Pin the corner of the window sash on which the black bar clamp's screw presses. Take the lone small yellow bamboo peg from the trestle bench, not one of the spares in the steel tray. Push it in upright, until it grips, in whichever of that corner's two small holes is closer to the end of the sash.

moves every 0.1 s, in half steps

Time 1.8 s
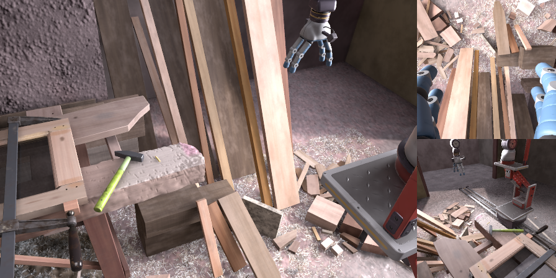C539 R590632523500600501409500460126t518426647i518574647m482574647r482426647e606502458

hold
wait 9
B500505500
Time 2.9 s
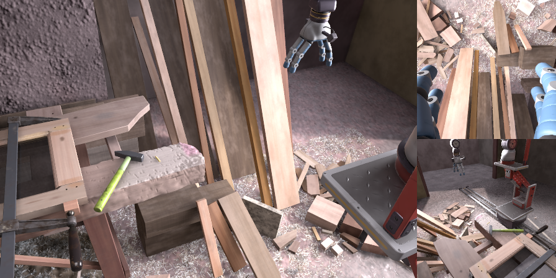C539 R590632523500600501409500460126t518426647i518574647m482574647r482426647e606502458

B500518500
B500534500
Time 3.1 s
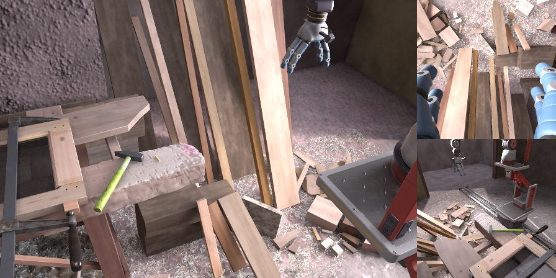C539 R586632521499600500409500460126t518426647i518574647m482574647r482426647e603502457

B500546500
B499551501
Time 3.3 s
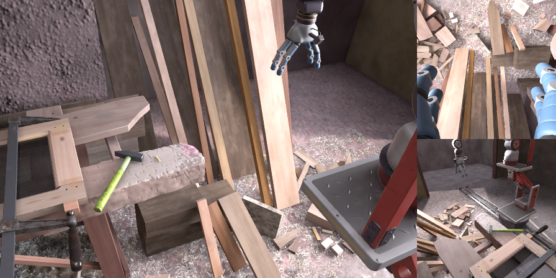C539 R576632517500600500409500460126t518426647i518574647m482574647r482426647e595502453

B499548501
B500539500
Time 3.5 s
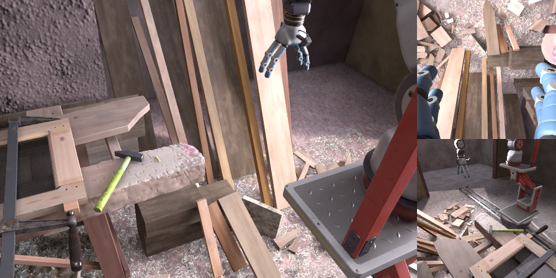C539 R566631512500600501409500459126t518426647i518574647m482574647r482426647e584502448

B500524500
hold
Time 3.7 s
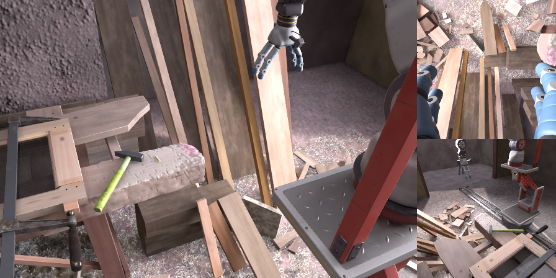C539 R562631510500600501409500459126t518426647i518574647m482574647r482426647e579502445

hold
hold
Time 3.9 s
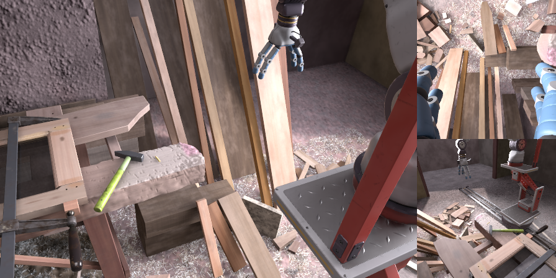C539 R563632510500600501409500459126t518426647i518574647m482574647r482426647e579502445

hold
hold
hold
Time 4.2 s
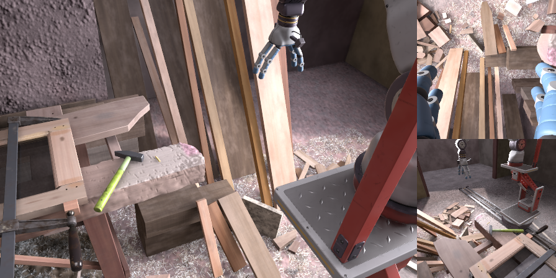C539 R563632510500600501409500459126t518426647i518574647m482574647r482426647e579502446

R481506492t500503500i500498500m500498500r500502500
R460514481498500499500t500506500i500494500m500494500r500506500
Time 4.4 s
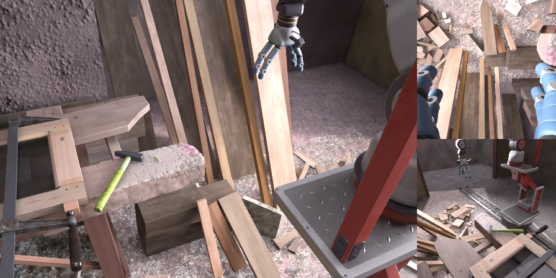C539 R562632510500600501409500459126t518427647i518573647m482573647r482427647e578502445

R437524470t500509500i500491500m500491500r500509500
R422532464500498500500t500510500i500490500m500490500r500510500
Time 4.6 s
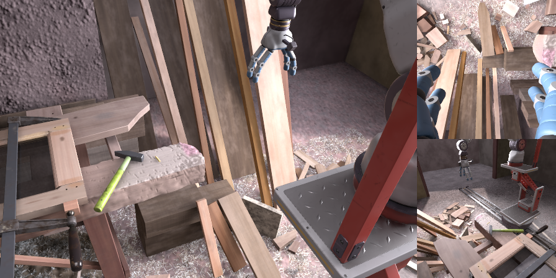C539 R558634508500600500409500459122t518431647i518569647m482569647r482431647e574503445

R405538457500496500500t500509500i500489500m500489500r500511500
R397540451500496500500t500507500i500489500m500489500r500511500
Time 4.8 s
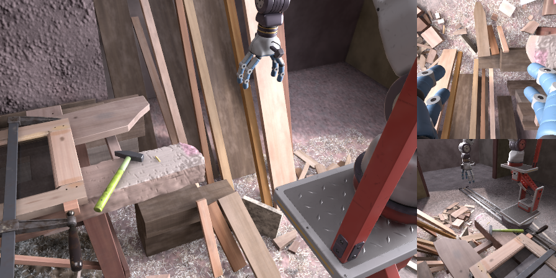C539 R546638502500600500409500458106t518439647i518561647m482561647r482439647e568505445

R393544449500496500500t500505500i500489500m500489500r500511500
R392546451500494500500t500505500i500489500m500489500r500511500
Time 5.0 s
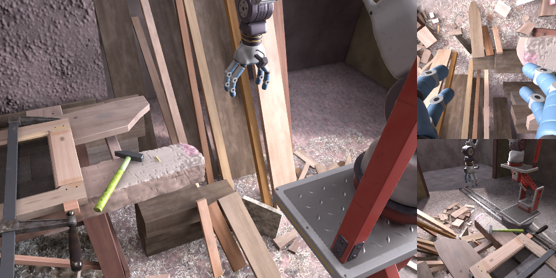C539 R534643497501600500410501457096t518442647i518555647m482555647r482445647e560507443

R394548452500494500500t500506499i500489499m500489499r500511499
R396550453501494503500t500507500i500489495m500489495r500511495
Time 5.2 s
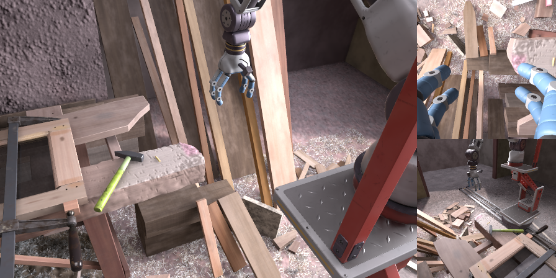C539 R522648491501600500411501455086t518446647i518548647m482548647r482452647e552511442

R396552453501494503500t500508500i500489491m500489491r500511491
R397554451500494500500t500509499i500489487m500489487r500511487
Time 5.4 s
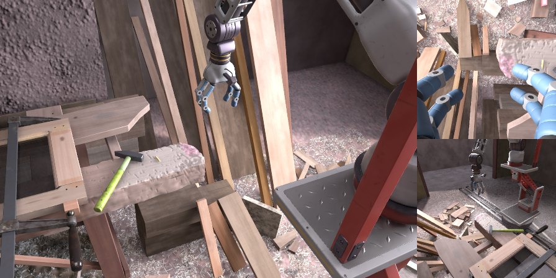C539 R511654486500600500412500453073t518450647i518540643m482540643r482460643e544516441

R399556452500494500500t500509495i500490488m500490488r500510488
R399560455499494502500t500509491i500490492m500490492r500510492
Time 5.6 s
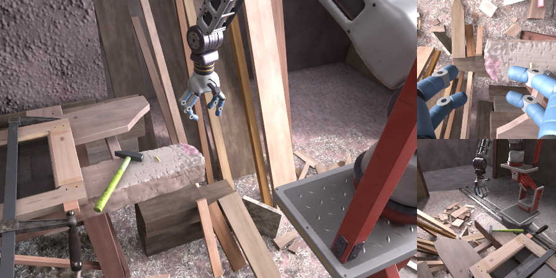C539 R500660481501600500413501451060t518457645i518533634m482533634r482467634e536521439

R403566457499492502500t500509489i500490497m500490497r500510497
R406570456499492502500t500509489i500490499m500490499r500510499
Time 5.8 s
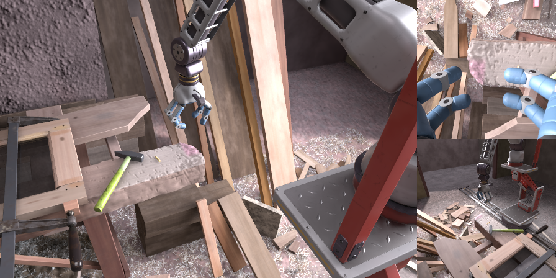C539 R489667476501600500414500448048t518463638i518528631m482528631r482472631e529529437

R411578459502490501500t500510493i500490500m500490500r500510500
R420584463502490501500t500508496i500495500m500495500r500505500
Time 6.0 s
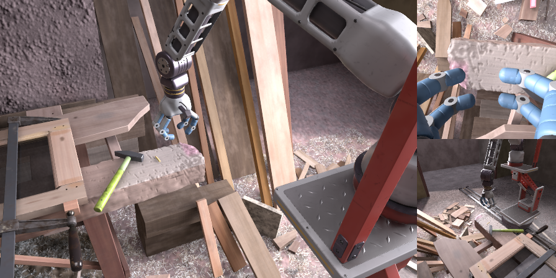C539 R482673472501600500416500446039t518467633i518523631m482523631r482477631e522537434

R438584471499490502500t500507499i500495500m500495500r500505500
R459576480499492502500t500506499
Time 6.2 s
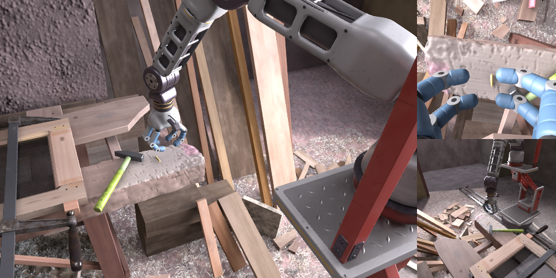C539 R472685468501600500418501442029t518474631i518519631m482519631r482481631e517547433

R478560490t500506500i500497500m500497500r500503500
R489544494t500506500
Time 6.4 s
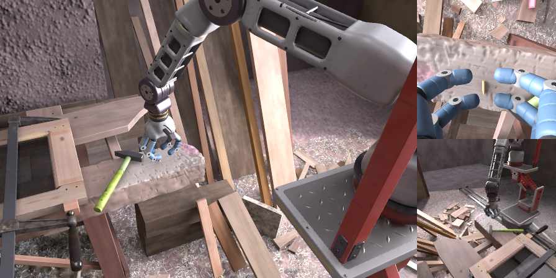C539 R470692466501600500419500441023t518477631i518517631m482517631r482483631e514553432

R496522498t500505500
Rt500502500
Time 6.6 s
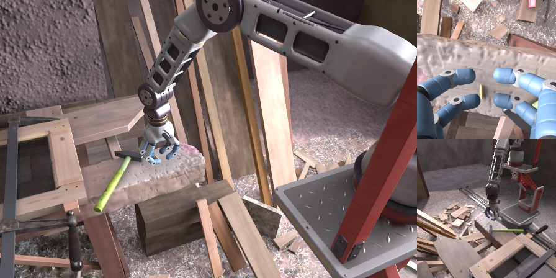C539 R469694466501600500419500441019t518481631i518516631m482516631r482484631e514556432

Rt500502498i500496498m500496498r500504498
R502500501t500501500i500500499m500500499r500500499
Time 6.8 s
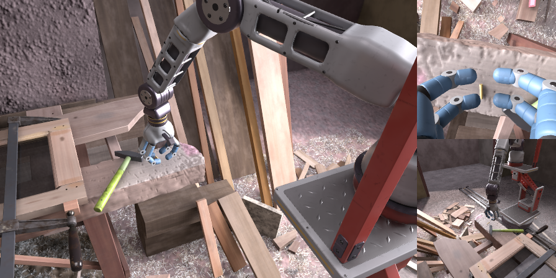C539 R469694466500600500419500441018t518482631i518516631m482516631r482484631e514556432

Rt500502500r500499500
Ri500502501m500502501r500498501
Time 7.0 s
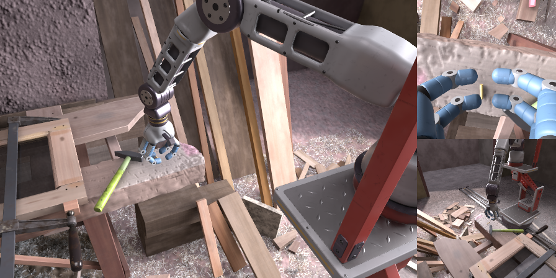C539 R469694466500600500419500441016t518483630i518515630m482515630r482485630e514556432

hold
hold
hold
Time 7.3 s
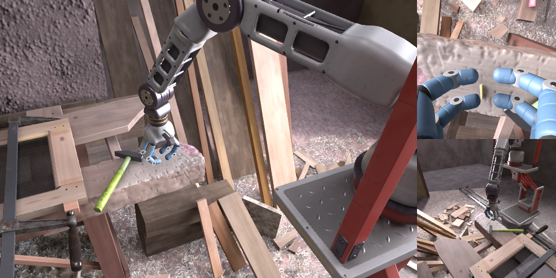C539 R469694466500600500419500441016t518483631i518516631m482516631r482484631e514556432

R502510508
R501520514
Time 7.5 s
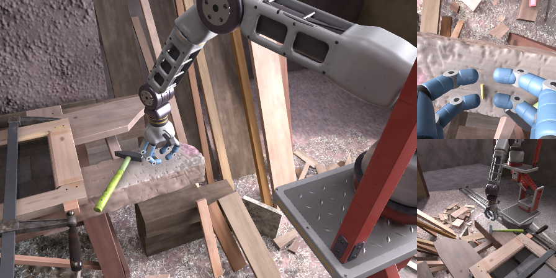C539 R469695467500600500419500441016t518484631i518516631m482516631r482484631e514557433

R502526517
R500526513
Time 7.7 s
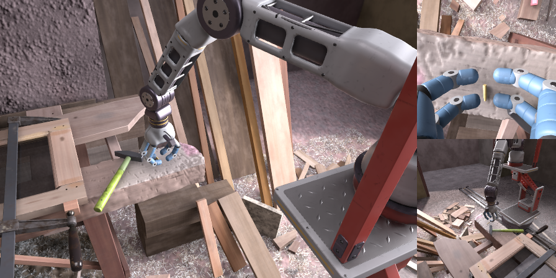C539 R470699469500600500419500441016t518484631i518516631m482516631r482484631e514560434

R501528510500502500500
R500526504
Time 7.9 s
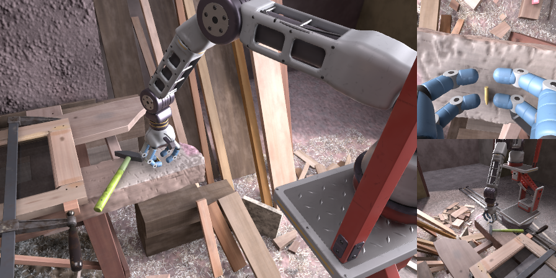C539 R470702470500600500419500442016t518484631i518516631m482516631r482484631e514563434

R502522501
R499514502
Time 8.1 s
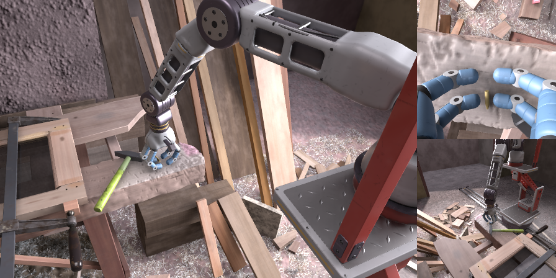C539 R470704470500600500419500442016t518484631i518516631m482516631r482484631e514565435

R500510500
R500508500
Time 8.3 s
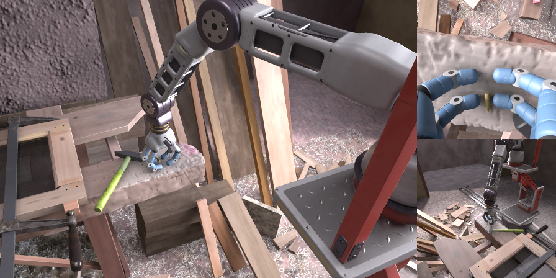C539 R470704470500600500419500442016t518484631i518516631m482516631r482484631e514567435

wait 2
Rt500504500i500496500m500497500r500503500
Rt500505500i500495500m500495500r500505500
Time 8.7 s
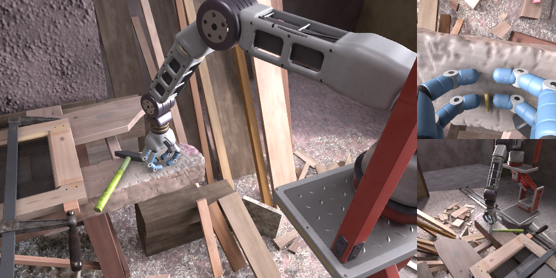C539 R470705470500600500419500442015t518484631i518516631m482516630r482484630e514567435

Rt500505500i500495500
Rt500504500i500495500m500495500r500505500
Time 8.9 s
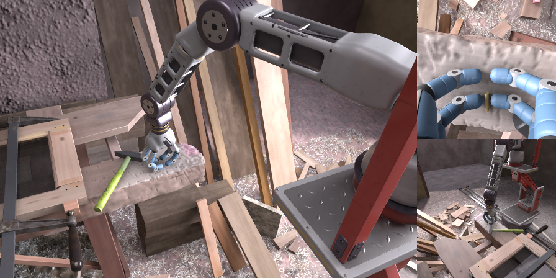C539 R470705470500600500419500442008t518488630i518512630m482512630r482488630e514567435

Rt500503500i500495500m500495500r500505500
Rt500503500i500495500
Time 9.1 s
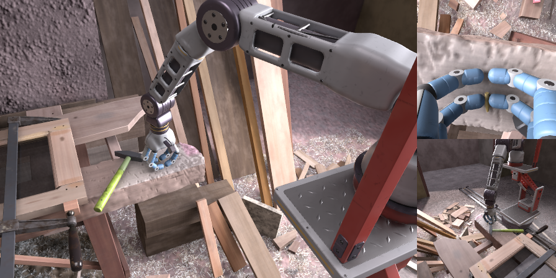C539 R470705470500600500419500442003t518490630i518509630m482510630r482490630e514567435

Rt500503500i500495500m500496500r500504500
Rt500504500i500496500m500501500r500499500
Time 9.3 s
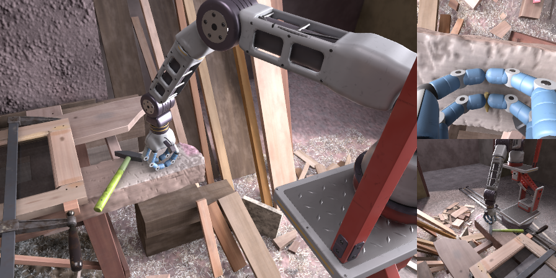C539 R470705470500600500419500442000t518492631i518507630m482509630r482491630e514567435

Rt500504500
Rt500500499i500498499m500497499r500503499
Rt500501497i500495496m500494497r500506497
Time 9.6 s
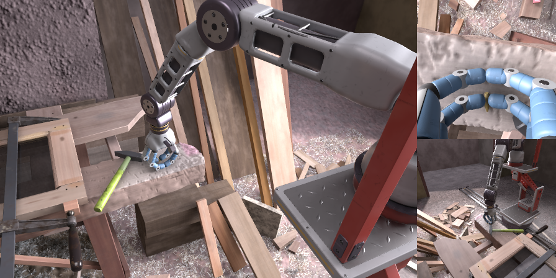C539 R470705470500600500419500442000t518493631i518506631m482509630r482491630e514567435

Rt500501498i500495497
R500496500t500503498i500495497r500506497
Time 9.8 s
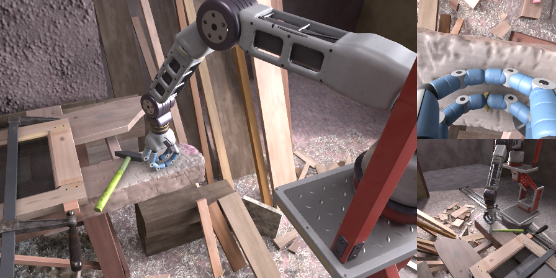C539 R470705470500600500419500442000t518492630i518505630m482508630r482492630e514567435

R501488498502502501500t500503499m500494498r500506498
R497478496503510504500
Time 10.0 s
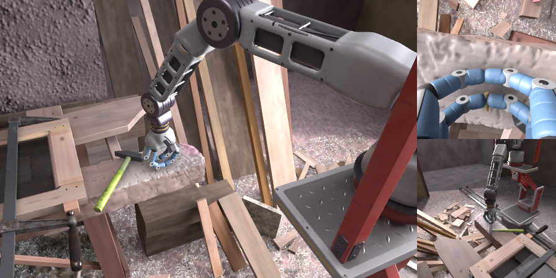C539 R470704470500600500418500442000t518493630i518505630m482508630r482492630e514565435

R492470493502518508500
R488466493503528511500
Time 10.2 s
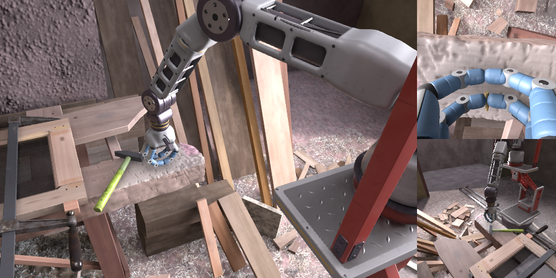C539 R469701469497600501415498448000t518493630i518505630m482508631r482492631e514562434

R483466489504538514500
R476466485506544519500
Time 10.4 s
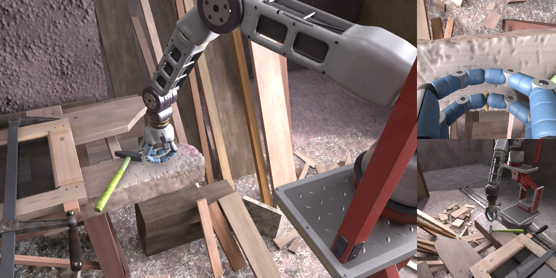C539 R466696468491599504407493464000t518493630i518505630m482508631r482492631e514557433

R470464479506550522500t500501499i500498499m500497498r500504498
R465464476505552523500
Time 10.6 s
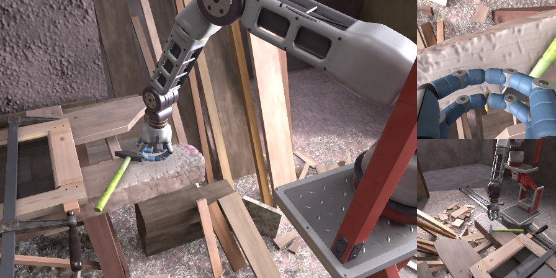C539 R464693466485599508403488477000t518493630i518505630m482508631r482492631e514552431

R461466476502552526500
R457468474501552528500t500501500i500498499
